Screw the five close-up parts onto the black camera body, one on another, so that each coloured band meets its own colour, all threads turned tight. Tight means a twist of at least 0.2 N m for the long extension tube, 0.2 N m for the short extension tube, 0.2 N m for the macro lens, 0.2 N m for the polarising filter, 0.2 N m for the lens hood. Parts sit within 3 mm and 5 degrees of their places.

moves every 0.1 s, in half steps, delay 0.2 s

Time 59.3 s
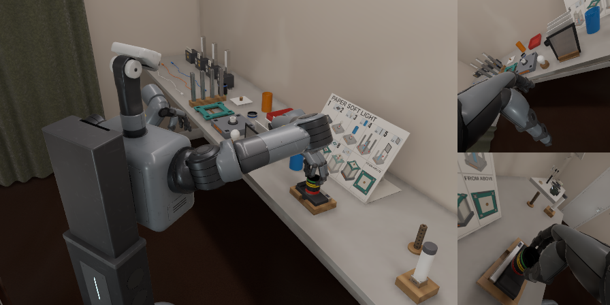C530 R573700548500600500557500418044t515516624i526578625m506576624r486543557e554620485 L445682601500600500446500416096t517513622i529394623m506393625r482393621e383705556

R504500500500430500500t501498500i500502500m500502500
R502500498500410500500t500495500i500505500m500504500r500500501
R502498498500396500500t501496500i500503500m500504500r500499505e507488416
R502500496500392500500m500503500r500497506
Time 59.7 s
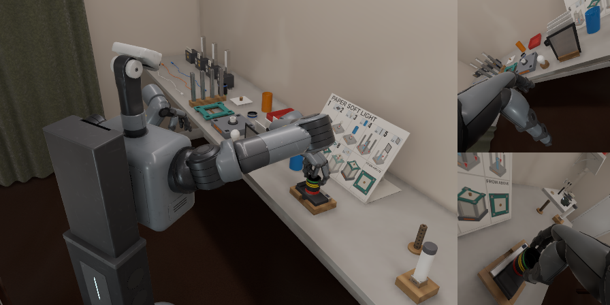C530 R574700549500600500583500444050t516513624i527580625m506579624r486543557e555618476 L445683601500600499446500416096t517513622i529394623m506393625r482393621e383705556

R502500498502392500500t501500500r500498507
R504500498502390500500r500499505
R504500498500390500500
R502500498500396500500t500502500r500500502e482496427
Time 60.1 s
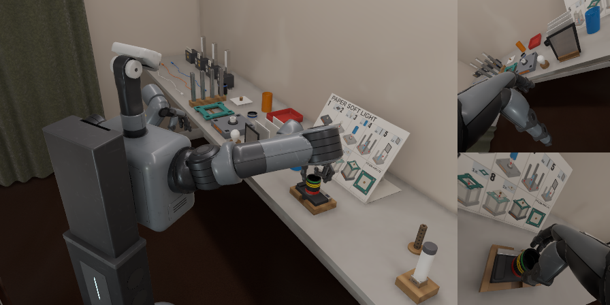C530 R574700549499600500599501512057t516509624i527582625m506582624r487540563e555617461 L445682601500600499446500416096t517513622i529394623m506393625r482393621e383705556

R504498498502400500500
R502498500502414500500
R502500500502432500500
R502498500500442500500
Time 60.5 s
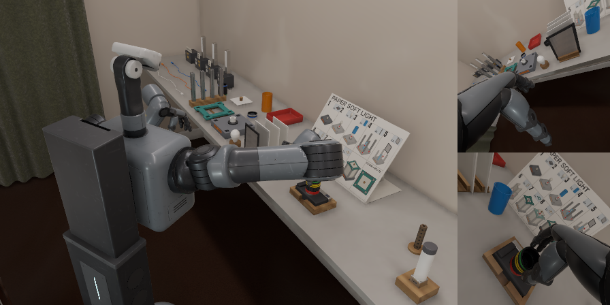C530 R574700548500600499560501580056t517510624i527582625m506582624r487540566e552617445 L446682601500600500446500416096t517513622i529394623m506393625r482393621e383705556

R500498500500444500500
R500498500500442500500
R500498500500442500500
R498498502500444500500
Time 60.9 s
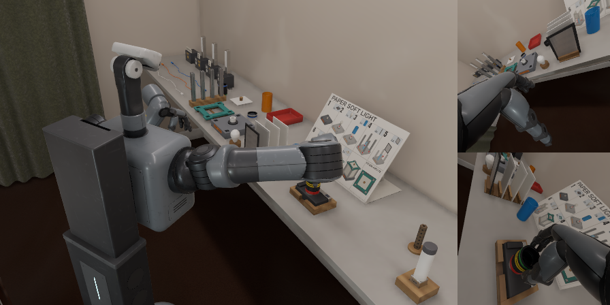C530 R574700548500600500517500599055t517511624i527582625m506583624r487540566e551616444 L446682601500600500446500416096t517513622i529394623m506393625r482393621e383705556

R496500502500440502500e513518528
R496500500498422500500
R496500500500406500500
R498498502500398502500
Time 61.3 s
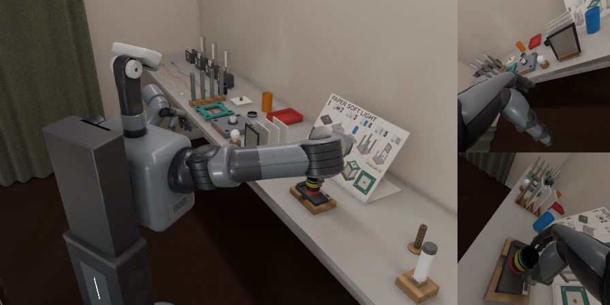C530 R574700548501600500473500596055t517511624i527582625m506583624r487540566e553617449 L445682601500600500446500416096t517513622i529394623m506393625r482393621e383705556

R498500500500392500500
R498500500500390500500
R498500498498388498500
R498502498498390498500e489520598
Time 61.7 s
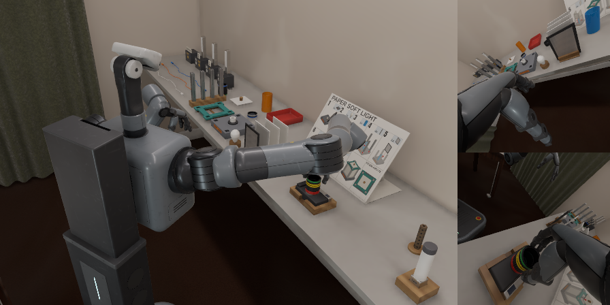C530 R574700548500600501409500542055t517511624i527583625m506583624r487540566e557626471 L446682601500600500446500416096t517513622i529394623m506393625r482393621e383705556

R498502498498392498500
R500498498498402496500e484502567
R502500496498416496500
R502498498498448496500
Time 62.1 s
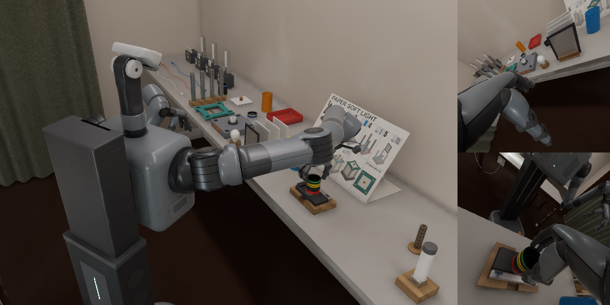C530 R574700548499600502404499471055t517511624i527583625m506583624r487540566e556630485 L446682601500600500446500416096t517513622i529394623m506393625r482393621e383705556

R502500498498482496500
R502500498498496498500
hold
hold
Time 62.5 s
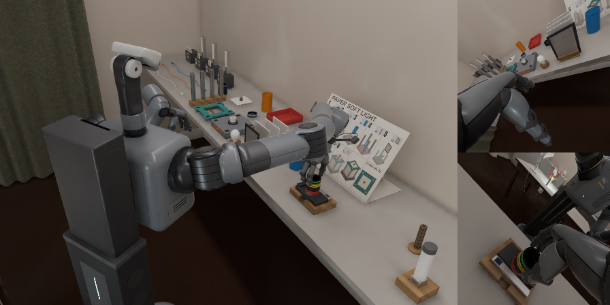C530 R574700548500600501424500435055t517511624i527583625m506583624r487540566e554630491 L445682601500600500446500416096t517513622i529394623m506393625r482393621e383705556

Rt500502500i500498500m500498500
Rt500505500i500496500m500495500
Ri500495500
Rt500504500i500495500m500495500
Rt500504500i499494500m500501500
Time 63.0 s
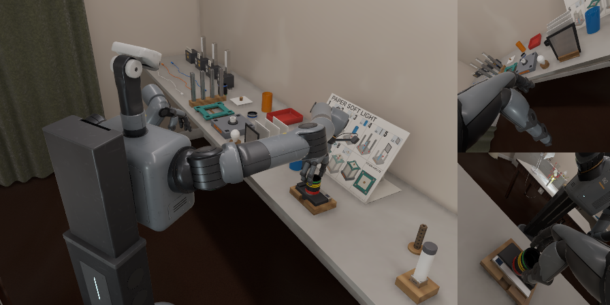C530 R574700548500600500424500435052t517513624i527581625m506581624r487540566e554630491 L445682601500600500446500416096t517513622i529394623m506393625r482393621e383705556

Rt500502500i500498500m500499500
Rt501507499i500497499m500496499r500500498
Rt501512499i500495499m500493499r500500497
R500500500500504500500t501513498i500494499
R500500500500530500500t501513498i499492499m500492498r500500497
R500500502500562500500r500500497e507494478
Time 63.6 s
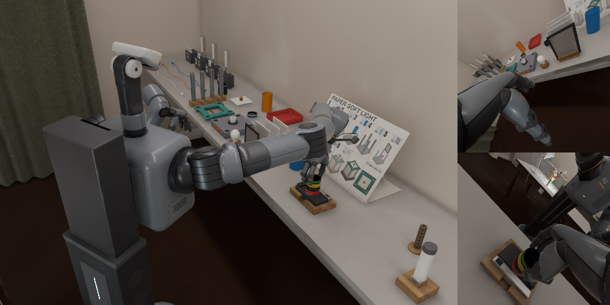C530 R574700548500600500424500436045t517516624i526578625m506578625r487540564e554630491 L446682601500600500446500416096t517513622i529394623m506393625r482393621e383705556

R502500502500586500500
R502500502500602500500r500500497
R502500502502608502500e515480416
R504500502502610502500
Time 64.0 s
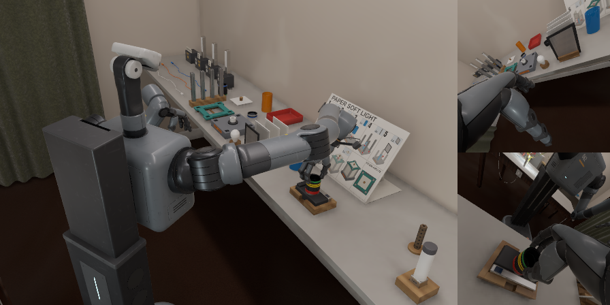C530 R574700547501600499402500481044t517517623i526578625m506578624r487540561e556628481 L445682601500600500446500416096t517513622i529394623m506393625r482393621e384705556

R504500502500612500500t500512498r500501498
R504502502500610500500e491466402
R504502500502606500500
R506504500500604498500r500501499
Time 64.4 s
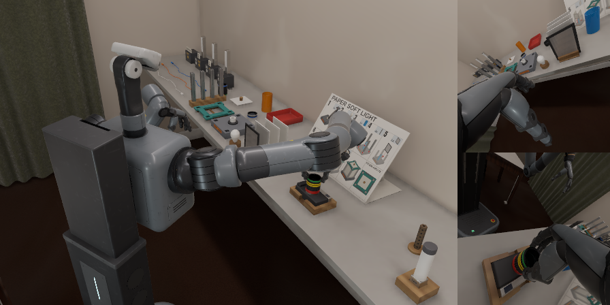C530 R574700548500600499420501560044t517517623i526578625m506578624r487541558e556622461 L445682601500600500446500416096t517513622i529394623m506393625r482393621e383705556

R506506498500590500500e482476441
R506506498502570500500
R508506498502560498500
R508506498500558498500
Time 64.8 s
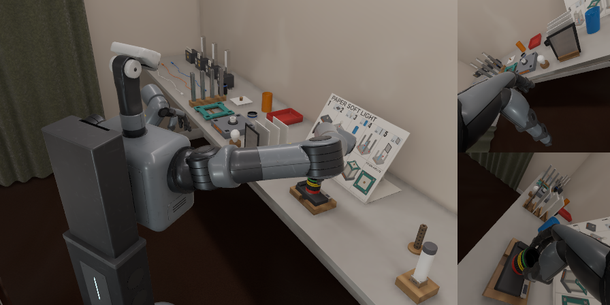C530 R573700548500600499473501596044t517517623i526578625m506578624r487542557e554617450 L445682601500600500446500416096t517513622i529394623m506393625r482393621e383705556

R508506496500558498500 L504500500
R506506496502558498500
R506508496502560498500
R506506496500564500500
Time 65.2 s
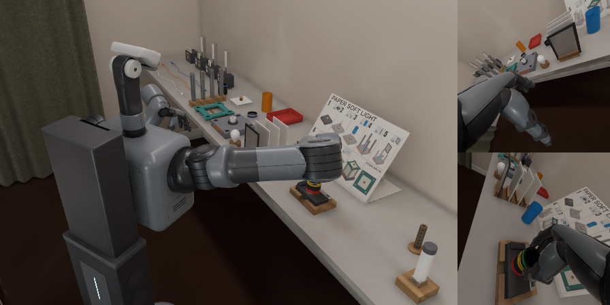C530 R573699548500600499517501599044t518517623i526578625m506577624r487542557e552617444 L445682601500600500446500416096t517513622i529394623m506393625r482393621e383705556

R508506498500578500500t498513498m500494499r500501499e507502520
R508506498500590498500e511498538
R506504500500602496500e516498561
R504502502500608498500
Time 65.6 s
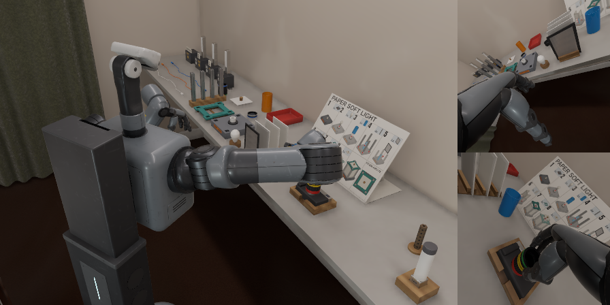C530 R573700548498600500569501572044t517516623i526577625m506576624r486543557e553618447 L445682601500600500446500416096t517513622i529394623m506393625r482393621e383705556

R504502502500610498500
R502502500498610498500t503515498i500495499m500497499e507498602
R502500500498610498500
R500500502498608498500t505515499
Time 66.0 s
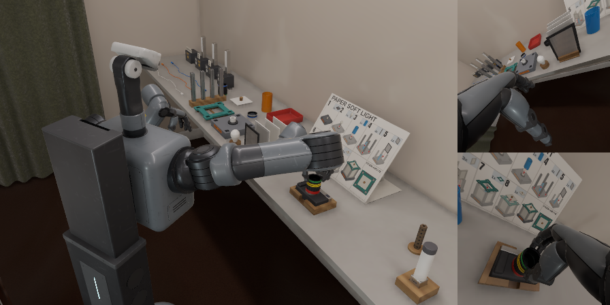C530 R573700548499600501600501499044t513515623i526575625m506575624r486543556e556618466 L446682601500600500446500416096t517513622i529394623m506393625r482393621e383705556

R500500502498598500500
R498500502498584500500e490508566
R500500502498552500500 L500500500
hold
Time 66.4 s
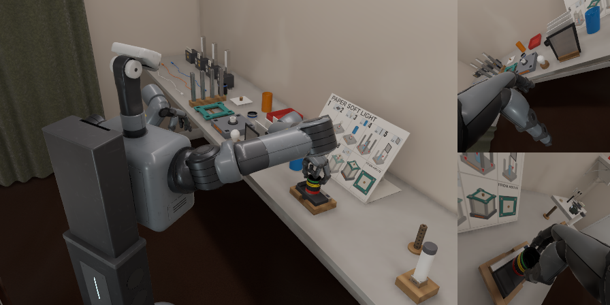C530 R574700548500600501571501430044t514516623i526577624m506576624r486543556e554620482 L446682601500600500446500416096t517513622i529394623m506393625r482393621e383705556

R502500502500504500500t504513498i499492499m500494499
hold
hold
R502500502500504500500t503511499i499494500m500496500
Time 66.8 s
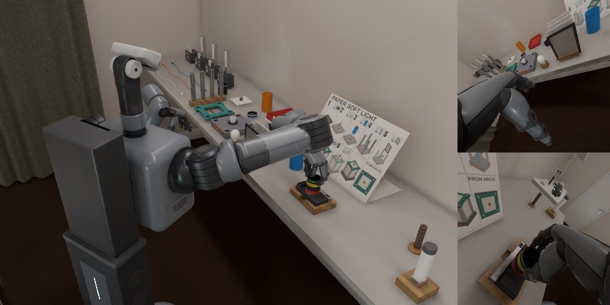C530 R573700548500600500559500419044t515517624i526577624m506577624r486543556e554620484 L445682601500600500446500416096t517513622i529394623m506393625r482393621e383705556

R502500502500508500500t501504500i500498500m500498500
R502500502500502500500t500499500i500501500m500501500
R502500502500490500500t500499500
R502500500500460498500t500498500i500502500m500502500
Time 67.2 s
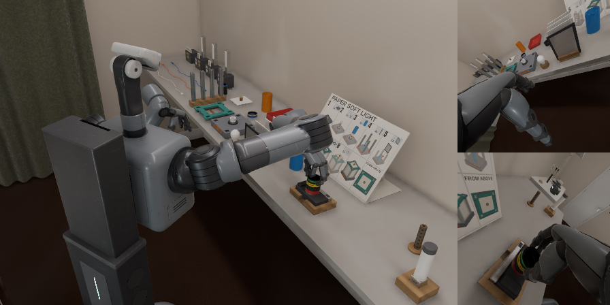C530 R573700548500600500556501417045t515516624i526578625m506577624r486543556e554620485 L445682601500600500446500416096t517513622i529394623m506393625r482393621e383705556

R504500500498430498500t500498500i500502500m500502500
R502500498500410500500t500496500i500504500m500504500
R502500496500398500500i500502500m500503500e507488416
R502502496500392498500m500501500
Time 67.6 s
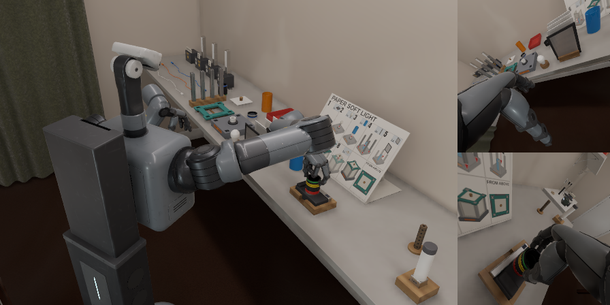C530 R574700549500600500578500437050t515513624i527580625m506579624r486543556e555619480 L445683601500600499446500416096t517513622i529394623m506393625r482393621e383705556

R502502498500390500500t500499500
R504502496500390500500
R504500498500390500500t500501500
R502500498500394500500
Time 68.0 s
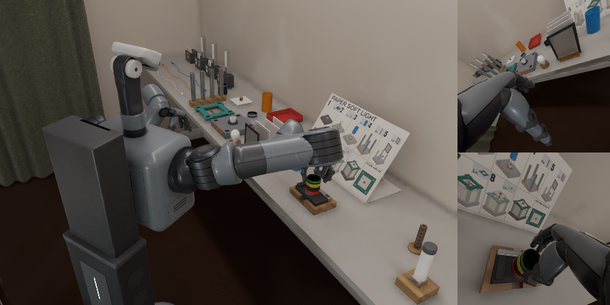C530 R574700549499600499597501523056t515509624i527582625m506582624r486543556e555618455 L445682601500600499446500416096t517513622i529394623m506393625r482393621e383705556

R502500498502400500500t500502500
R502500498502416500500t501501500r500499503e487490472
R502500500500432500500m500501500r500499505
R502498502500440500500i500501500r500499505
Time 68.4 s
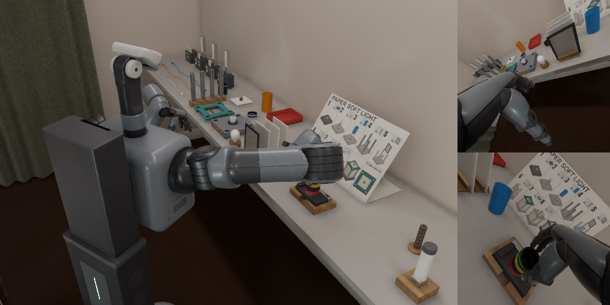C530 R574700548500600499560501580055t515510624i527582625m506581624r486543556e552618444 L446682601500600499446500416096t517513622i529394623m506393625r482393621e383705556

R500500500500442502500t501501500r500499505
R500498500500442500500r500499505
R498498500500444500500r500499504
R496498500500444500500r500499503
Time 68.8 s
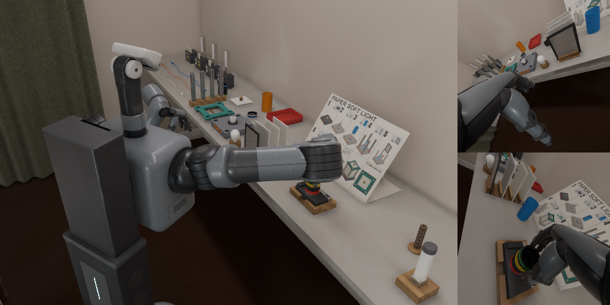C530 R574700548500600500511500599055t516510624i527582625m506582624r487541563e552616445 L446682601500600500446500416096t517513622i529394623m506393625r482393621e383705556

R496498502500438500500e515522529
R498500500500422500500
R498502498500408502500
R498498502500398500500
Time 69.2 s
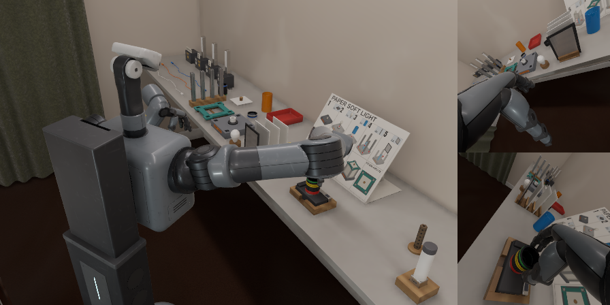C530 R574700548501600499465501594055t516511624i527583625m506582624r487540566e555619452 L445682601500600500446500416096t517513622i529394623m506393625r482393621e383705556

R496498502500392500500
R498500500498390500500
R498502498498390498500
R498502498498390498500e489522596
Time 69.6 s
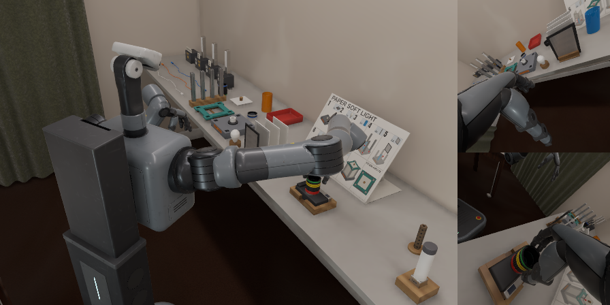C530 R574700548500600501414500552055t516511624i527583625m506582624r487540566e557625465 L446682601500600500446500416096t517513622i529394623m506393625r482393621e383705556

R500500498498392498500e483508591
R502498500498400496500
R502498498498414496500
R500498496498448496500e493496522
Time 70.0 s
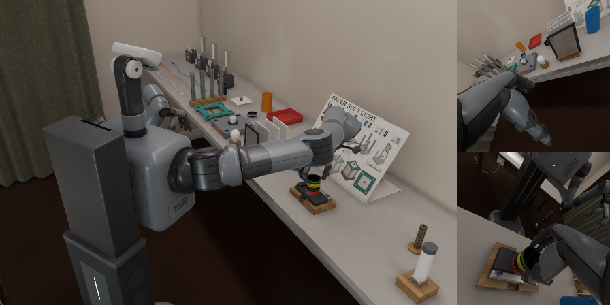C530 R574700548499600501404499472055t516511624i527583625m506582624r487540566e556630485 L446682601500600500446500416096t517513622i529394623m506393625r482393621e383705556

hold
R502500500
R502500500498500498500
hold
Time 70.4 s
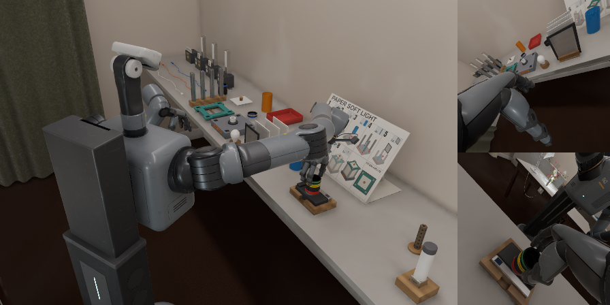C530 R574700548499600501424500435055t516511624i527583625m506582624r487540566e554630491 L445682601500600500446500416096t517513622i529394623m506393625r482393621e383705556

Rt500502500i500498500m500498500
R500500500500500500500t500505500i500495500m500495500
hold
Rt500504500i500495500m500495500
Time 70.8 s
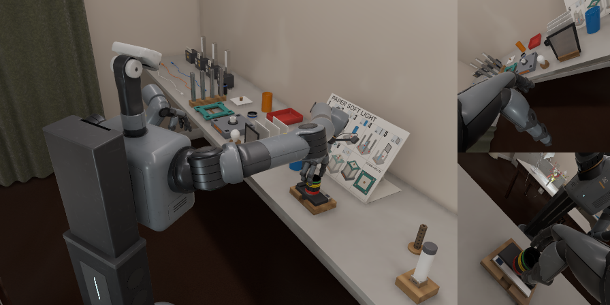C530 R574700548500600500424500435055t516511624i527583625m506582624r487540566e554630491 L445683601500600500446500416096t517513622i529394623m506393625r482393621e383705556

Rt500504500i500499500m500501500
Rt501500500m500499500
Rt501504500i500498500m500497500
Rt501509499i500494500m500494499r500500497
R500500500500504500500t501513498i499493499m500493498
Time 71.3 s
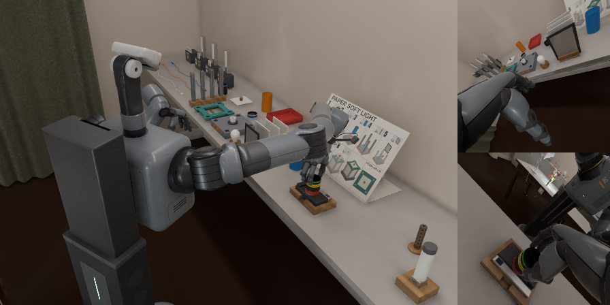C530 R574700548500600500424500435048t517515624i526579625m506579625r487540566e554630491 L445682601500600500446500416096t517513622i529394623m506393625r482393621e383705556

R500500500500530500500r500500497
R500500500500562500500t501513498i499492499m500492499r500500497
R502500500500586500500m500492499r500500497e512490454
R502500502502600502500r500500497
R502500502502608502500r500500497
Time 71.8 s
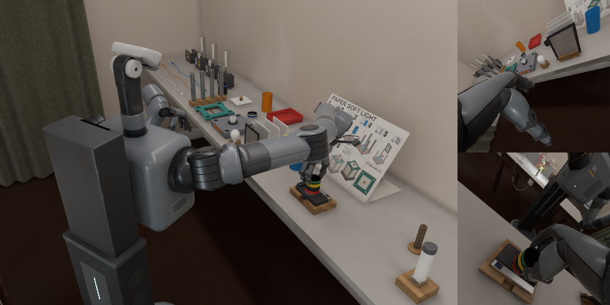C530 R574700548500600500411500455045t517517624i526578625m506579624r487540563e555630488 L445683601500600500446500416096t517513622i529394623m506393625r482393621e383705556

R504500502502610500500e509474404
R504500502502610500500t500512498r500501498
R504502502500610502500
R504504502500608500500e485468411
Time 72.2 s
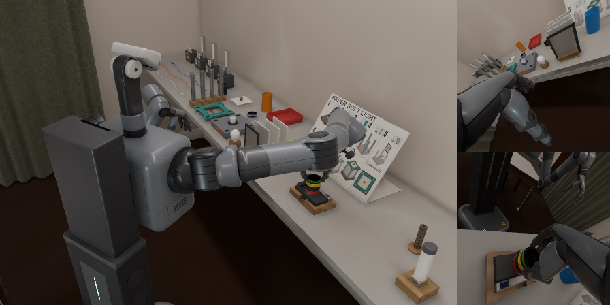C530 R574700548501600500409501542045t517517624i526579625m506578625r487540559e557625465 L445682601500600500446500416096t517513622i529394623m506393625r482393621e383705556

R506504500500602498500r500501499
R506506498502588500500e480470441
R506506498502570500500
R506506498500562498500r500501499
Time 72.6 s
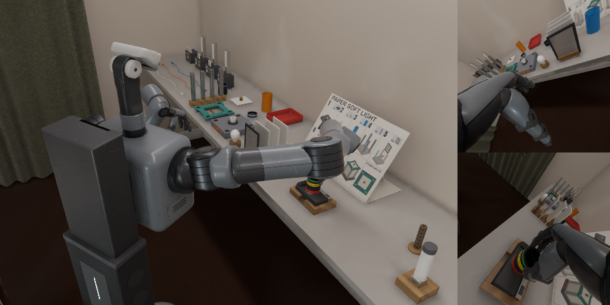C530 R574700548500600499466501594044t517517623i526578625m506578625r487542558e554618450 L445682601500600500446500416096t517513622i529394623m506393625r482393621e383705556

R506508498500560498500
R504506498502558500500
R504506498502558500500 L504500500
R504506500500560498500 L502500500
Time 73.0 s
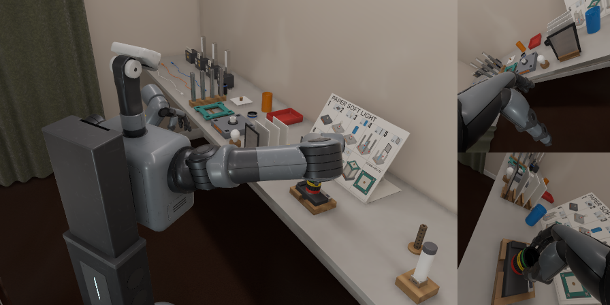C530 R574700548500600499513501599044t517517623i526578625m506577625r486543557e552617444 L445682601500600500446500416096t517513622i529394623m506393625r482393621e383705556

R504506500500564498500
R506504500500576498500
R506504500500588498500e513504536
R504504502500598498500
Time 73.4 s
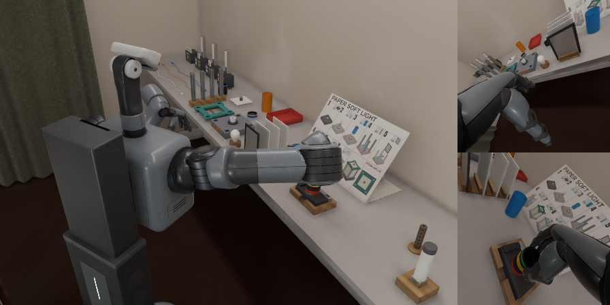C530 R573700548499600499551501586044t517516623i526577625m506576624r486543557e552618443 L445682601500600500446500416096t517513622i529394623m506393625r482393621e383705556

R504504502500606498500t500514498i500494499m500497499e517500579
R504502502500610498500
R504502502500610498500
R502502502498610498500e500502604
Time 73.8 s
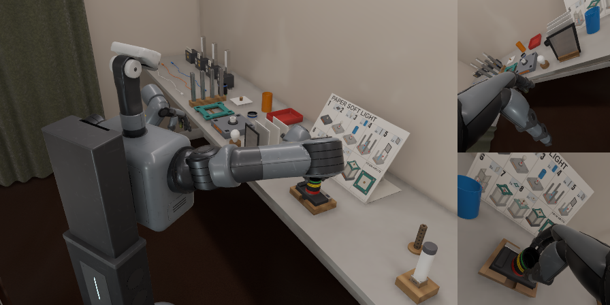C530 R573700548499600500595501531044t515515623i526576625m506575624r486543557e555619455 L445682601500600500446500416096t517513622i529394623m506393625r482393621e383705556

R500500502498610500500t504515498i500496499
R500500502498600500500
R498500502498584500500
R498500502498550500500t505514498i500494499m500495499
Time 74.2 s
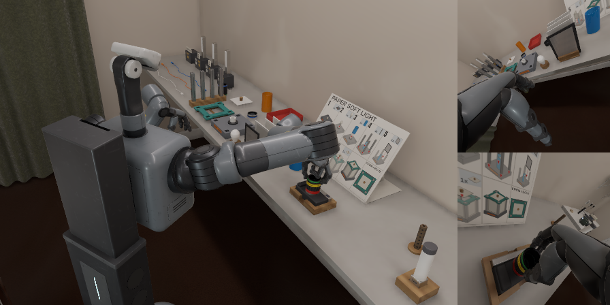C530 R574700548499600501586501450044t513515623i526576625m506576624r486543557e556620475 L445682601500600500446500416096t517513622i529394623m506393625r482393621e383705556

R500500502498518500500
hold
hold
R502500502500504500500t503511499i500494499m500496499
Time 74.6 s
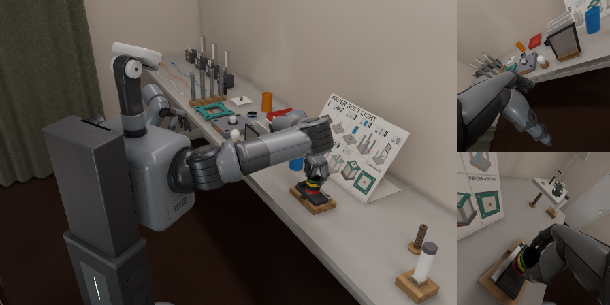C530 R574700549500600500559500419044t515516623i526577624m506577624r486543557e555622484 L445682601500600500446500416096t517513622i529394623m506393625r482393621e383705556

R502500502500508500500t501504500i500498500m500498500
R502500502500502500500t500499500i500501500m500501500
R502500502500490500500t500499500i500501500m500501500
R502500500500460498500t500498500i500502500m500502500e503488478
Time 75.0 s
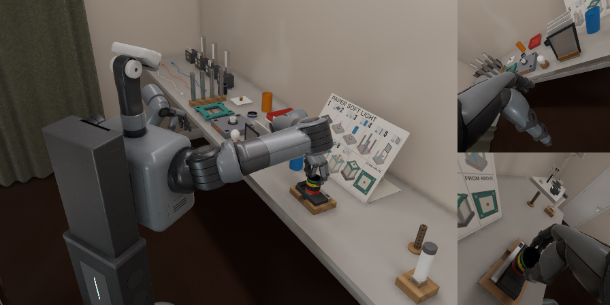C530 R574700549500600500556500417045t515516623i526578624m506577624r486543557e555622484 L445682601500600500446500416096t517513622i529394623m506393625r482393621e383705556

R502500498500430498500t500498500i500502500m500502500
R502500498498410500500t500497500i500503500m500503500
R504500496498396500500
R504502496500392500500t500498500m500501500e501490406
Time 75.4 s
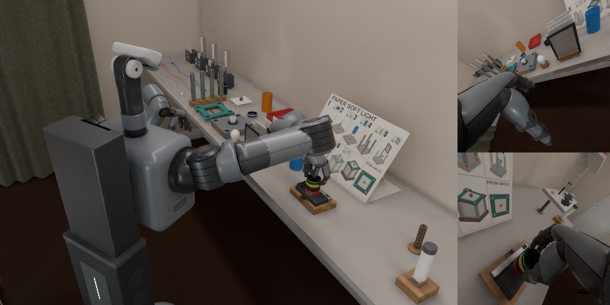C530 R574700549500600500583500444051t515513623i527580624m506580624r486543557e556620476 L445683601500600499446500416096t517513622i529394623m506393625r482393621e383705556

R502502496500390500500
R502500498500390500500
R504500496500392500500t500502500
R504502496502396500500t500503499
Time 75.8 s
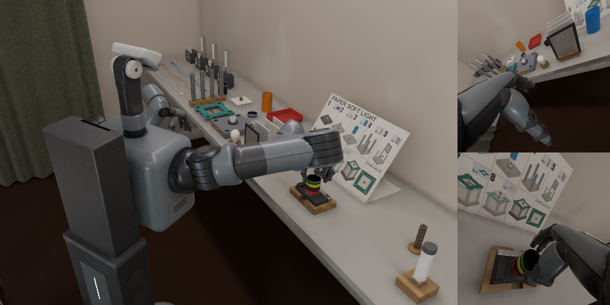C530 R574700549500600499597501523056t515509623i527582624m506582624r486543557e555619455 L445682601500600499446500416096t517513622i529394623m506393625r482393621e383705556

R502502498502400500500
R502500498500412500500t500502500
R502498500500430500500e494488492
R502498500502440500500t500500501m500501500r500499504
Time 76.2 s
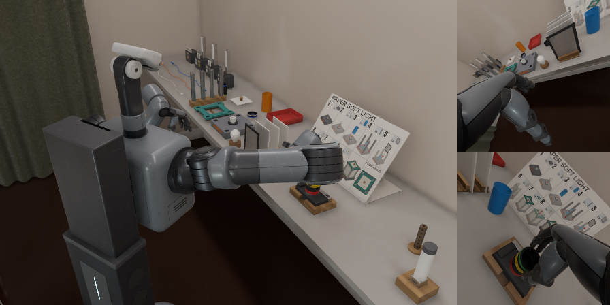C530 R574701548500600499554501584054t516511623i527582624m506581624r486543557e552619443 L446682601500600500446500416096t517513622i529394623m506393625r482393621e384705556

R500498500500442500500t501499500r500499505
R500500500500442500500t501499500i500501500r500499505
R498500502500442500500t501500500r500499505
R498498502500442500500r500499505
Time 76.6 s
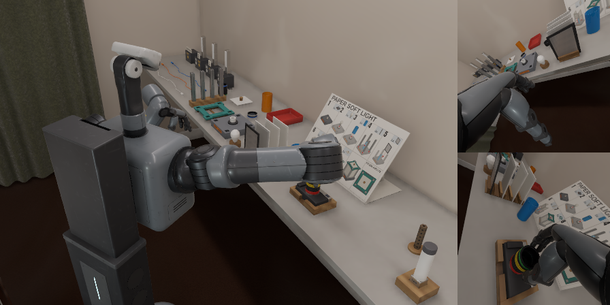C530 R574700548501600500510500600054t516511623i527582624m506582624r487542560e552617445 L445682601500600500446500416096t517513622i529394623m506393625r482393621e383705556

R496498502500434502500r500499504e515520535
R496500500498418502500e521538545
R496500500500404500500
R498500500500396500500
